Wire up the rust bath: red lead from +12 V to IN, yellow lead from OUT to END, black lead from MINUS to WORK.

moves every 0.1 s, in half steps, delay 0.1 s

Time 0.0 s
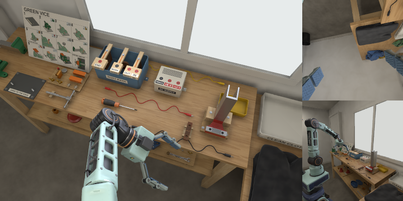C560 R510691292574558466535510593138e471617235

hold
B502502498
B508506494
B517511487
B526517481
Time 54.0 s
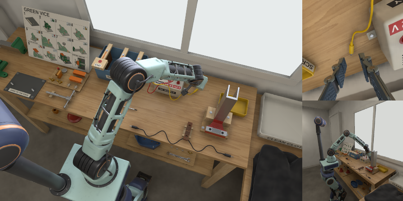C560 R556754415523590538414500552034e476642352

R497528497500502500500
R496534498500504500500
R497530500
R497520500
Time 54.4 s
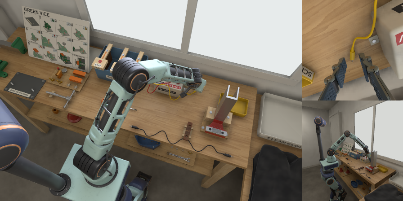C560 R555760414523590537415500553034e478644353

R499510498
hold
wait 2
R500502503
R500506503
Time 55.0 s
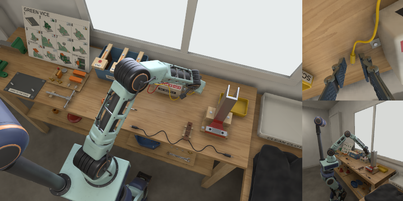C560 R555762414524590537415500553034e479645354

R500510503
R500512500
R500512500
R500512500
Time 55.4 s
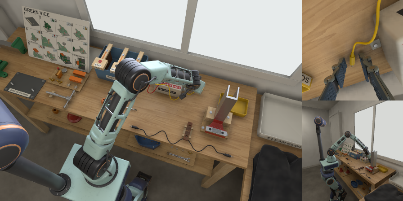C560 R555764415524590537415500553034e480646354

R500500500
hold
hold
hold
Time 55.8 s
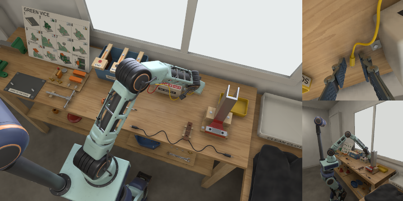C560 R555765415523590537415500553034e480646354

hold
hold
R500500500500500500466
hold
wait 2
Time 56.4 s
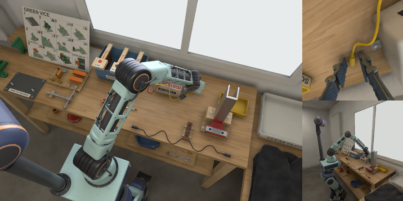C560 R555765415523590537415500553026e480646354

R500500500
hold
hold
hold
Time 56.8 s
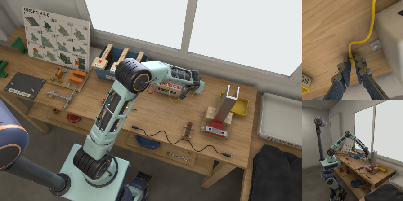C560 R555765415523590537415500553011e480646354

hold
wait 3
R502490499
R499476496499498498500
R497454487497492497500
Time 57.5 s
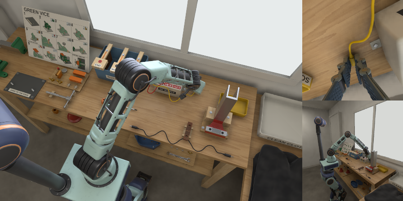C560 R555763415524590537415500553011e479646354

R494434479495486497500
R488414466492480494500
R480402457488474492500
R470396447484468490500
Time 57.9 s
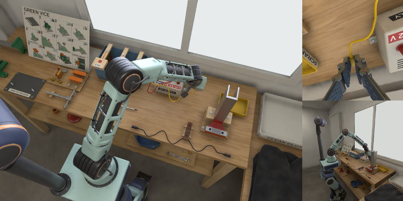C560 R552745407523591536408508539011e470635346

R461398446481466490500
R447402448480462491500
R435406452477460491500
R422416458476458489500
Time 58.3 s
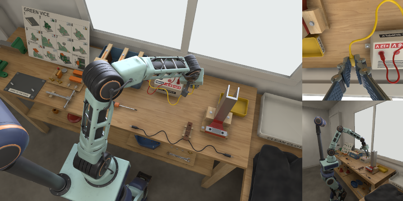C560 R543726397522593530403518515011e461627336

R411424464474456487500
R401434470473454486500
R393444479472452484500
R387460491473452483500
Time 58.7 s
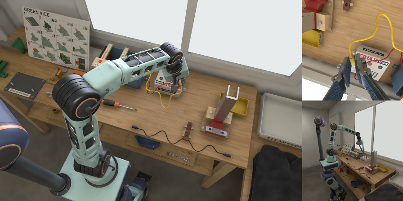C560 R523710390524595520406528479011e448619319

R383470502472450482500
R381480515472450479500
R382490526475450476500
R381500535477448475500
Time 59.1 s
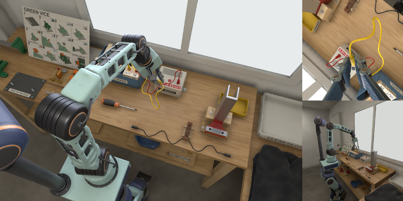C560 R499704391533593512426534441011e442617305

R386506541479450474500
R391512550479450471500
R396518556482450468500
R400522561483452467500
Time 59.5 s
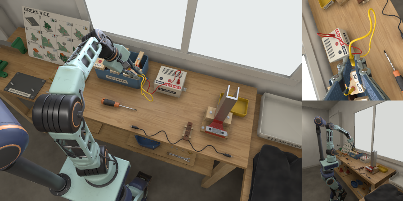C560 R475705401549586512462534414011e439617307

R402524567483452467500
R409526569485452466500
R410526571488452466500
R410524571489452465500
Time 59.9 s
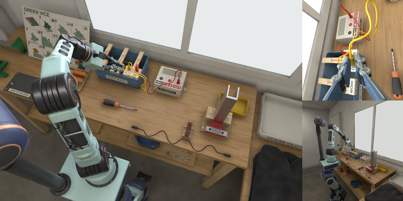C560 R454711416564573523503527404011e433619322

R410524573489452465500
R410524576491452464500
R411520575492452462500
R418516564495456465500
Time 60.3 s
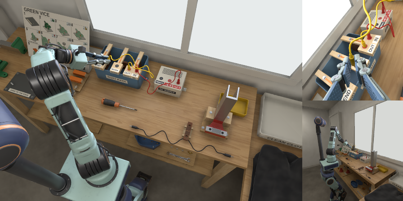C560 R432716434571555544547510412011e420628341

R431512554498464473500
R451508538498474481500
R471506524498482488500
R488500510501490494500
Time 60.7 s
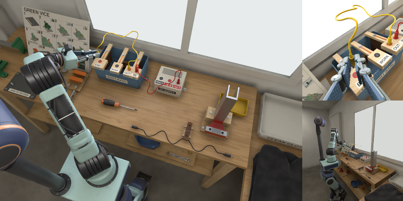C560 R420718442569545557564500423011e414632346

hold
R500498500
hold
hold
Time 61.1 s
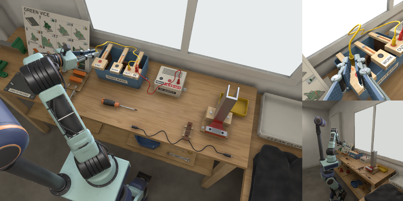C560 R419718443568544559566500425011e413632346

hold
hold
hold
hold
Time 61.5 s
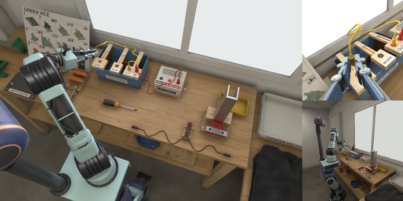C560 R419718443568544559566500425011e413632346

R500508500
R503518500
R504530502
R504536502
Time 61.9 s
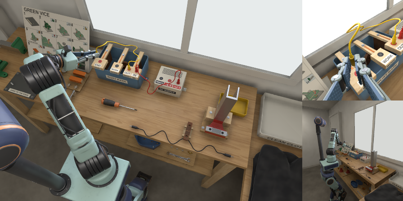C560 R420721443568544559566500425011e413633347

R503532500
R502522499
R502510499
hold
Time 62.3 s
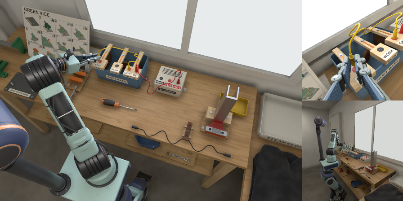C560 R420727443568544559566500425011e411635350

hold
hold
hold
R500504500
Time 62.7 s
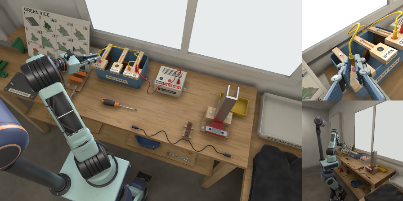C560 R420727443568544559566500425011e411635350

R500508500
R500512500
R499512498
R499512498
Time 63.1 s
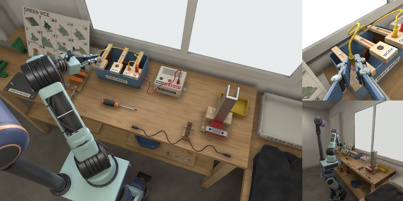C560 R420729443568544559566500425011e410636351

R500514500
R501514502
R500516500
R500514500
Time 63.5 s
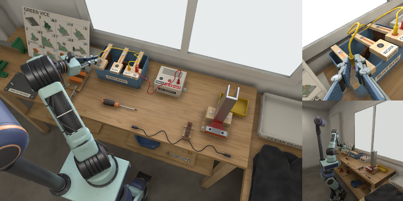C560 R420730443568544559566500425011e410637352

R500518500
R501522502
R501526502
R503524500
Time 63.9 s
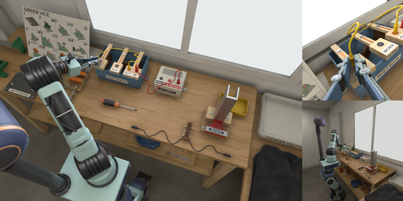C560 R420732443568543560566500425011e409638353

R503526500
R503532500
R503536500
R500502503498500501500
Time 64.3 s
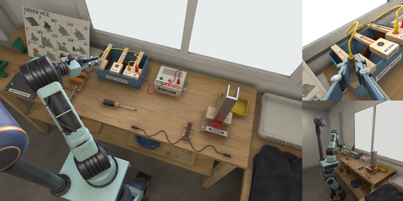C560 R420732443568541560566501425012e408639353

hold
hold
hold
hold
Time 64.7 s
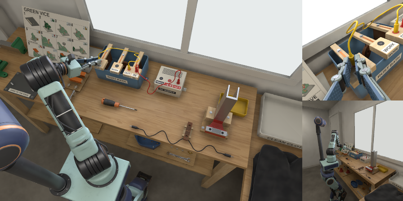C560 R420733443568542560566500425011e408639353

hold
R500496503
R500494503
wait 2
R500500500500500500500
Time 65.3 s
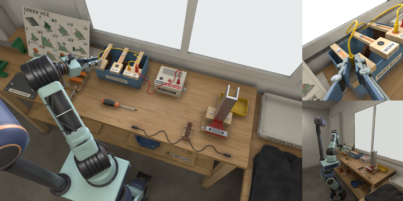C560 R420733443568543559566500425011e408639353

hold
hold
hold
R500500500500500500519
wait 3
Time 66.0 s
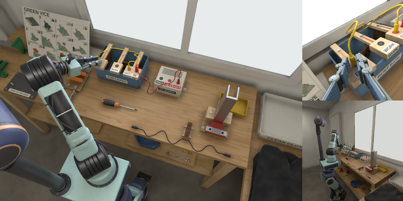C560 R420732443568543559566500425024e409639353

R497498497
R492492494502500499500
R485484484500498497500
R480478470496496498500
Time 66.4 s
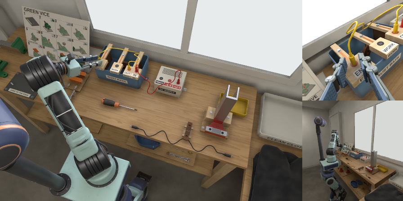C560 R419732443568542560566500425031e408638353

R486474455487494497500
R503472438475490495500
R524472429465484492500
R550474425456480490500
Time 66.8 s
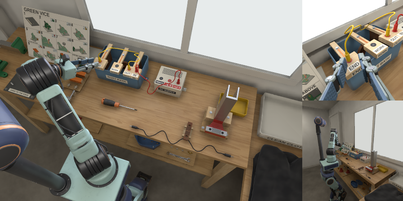C560 R417726433566546559569491429031e412632345

R574482432450480489500
R593490440450478489500
R603498449453478490500
R608502458456480490500
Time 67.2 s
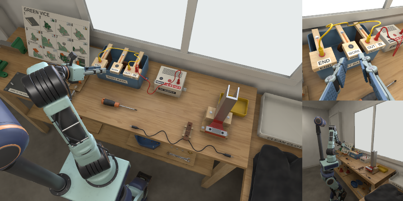C560 R432722419561560551578464449031e426622328

R613506465458480490503
R619510465461480490500
R616512465464482491500
R613512465465482492500
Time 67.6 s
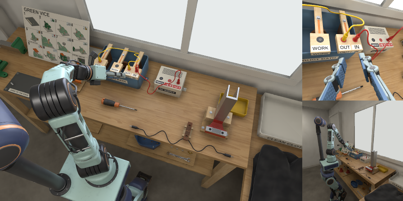C560 R459724409558571539581445479034e436618315

R615512463465482492500
R618512458468482493500
R614514456469484494500
R612514450469484494500
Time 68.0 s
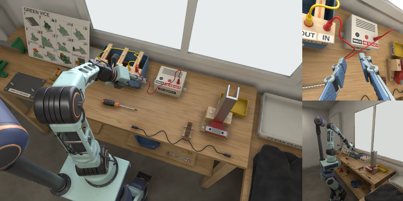C560 R481726402557576529580440501034e439618313

R609512447471484493500
R610512441471484493500
R604512438471484496500
R603510434471484496500
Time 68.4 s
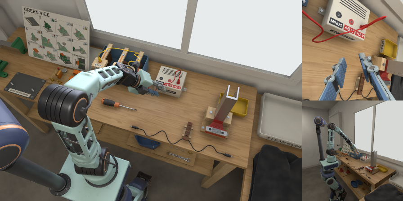C560 R506729390558580519576439524034e442618313

R600510429471484496500
R597510423472484497500
R592510423473482499500
R591510418472482500500
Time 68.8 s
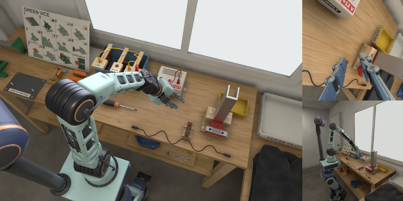C560 R530732372557582507570447547034e447618316

R587510416472482500500
R583512415472480500500
R580514411473478502500
R579516410473476504500
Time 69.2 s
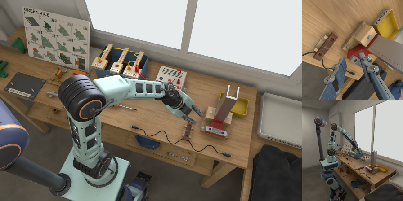C560 R549735354556583498562460567034e454620320

R574520416474474506500
R569524420474472506500
R567530424475468507500
R565538434476466509500
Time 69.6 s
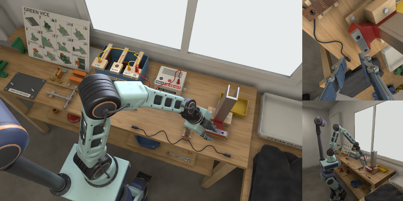C560 R563739338553585493551475582034e463622321

R559544449479464509500
R552548465482464510500
R540544480486468509500
R526532491492476506500
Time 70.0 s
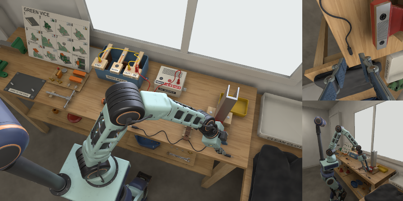C560 R575748326547588492529492595034e478628317

R515520496495486504500
R504508499498494501500
hold
R500500500
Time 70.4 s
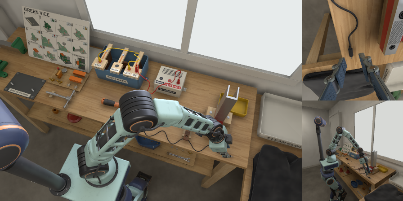C560 R579754325545589494518497598034e485631314

hold
R502502499500502500500
R505508496498508501500
R509518495497514503500
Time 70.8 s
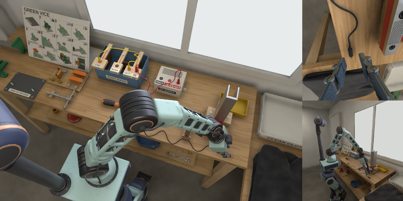C560 R579754325545589494518497598034e485631314

R515532496497518503500
R513536497497516503500
R507530496498510501500
R504520499
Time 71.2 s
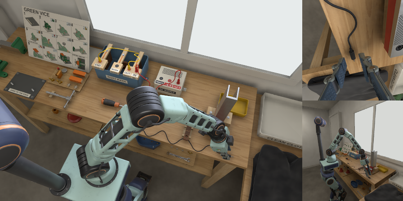C560 R582760324542590487529500596034e490635320

hold
R500504500
hold
hold
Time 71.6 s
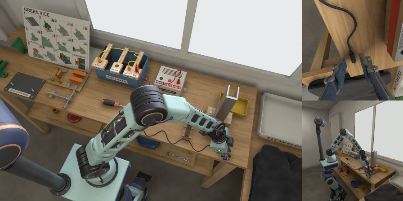C560 R582762324542590487531500595034e492637322

hold
R498504501
R498510501
R500512503
R501512502
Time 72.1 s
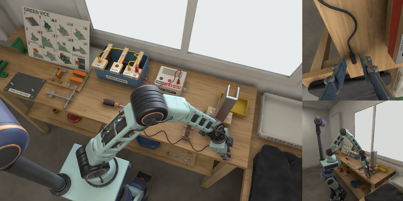C560 R582763324542590487531500595034e492638322

R503510500
R500500500
hold
hold
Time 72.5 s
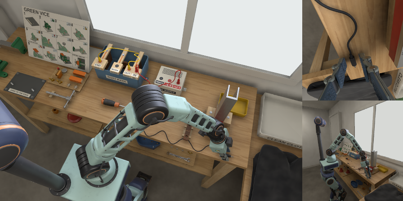C560 R582765324542590487531500595034e493638323

hold
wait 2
R500500500500500500466
hold
hold
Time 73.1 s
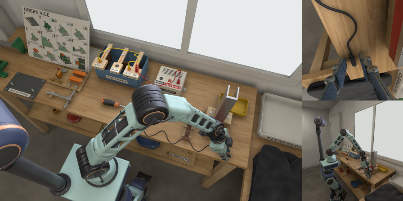C560 R582765324542590487531500595029e493638323

hold
hold
hold
hold
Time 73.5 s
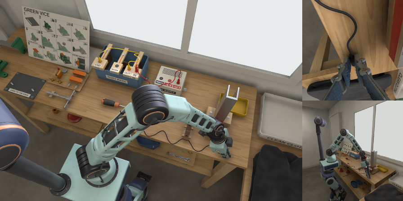C560 R582765324542590487531500595011e493638323

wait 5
R501494494
R501486489500500503500
R503476475501500504500
R504468461502500506500
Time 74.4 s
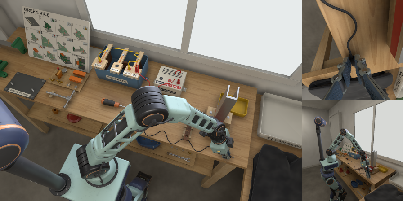C560 R582763322541590487531500595011e492637321

R504462445505500509500
R504456435504500512500
R499444442504500515500
R492430455505500519500
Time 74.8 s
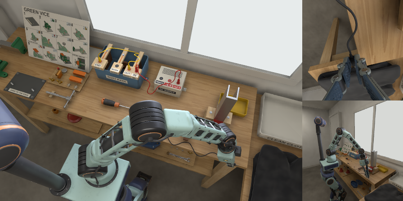C560 R583754310534593489531500595011e491634309

R483414475508500522500
R478402492509500526500
R474404503509500526500
R477416506508500522500
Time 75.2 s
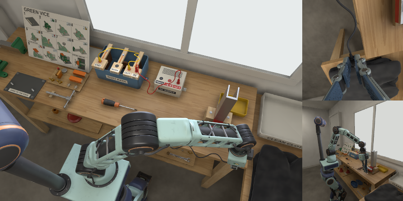C560 R578732306516599496531499595011e486631299

R483438504505500516500
R490462503502500512500
R495484504501500507500
hold
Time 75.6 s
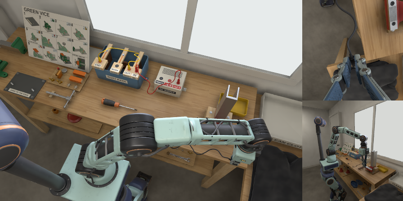C560 R576722306507600498531500595011e485630298

hold
hold
hold
hold
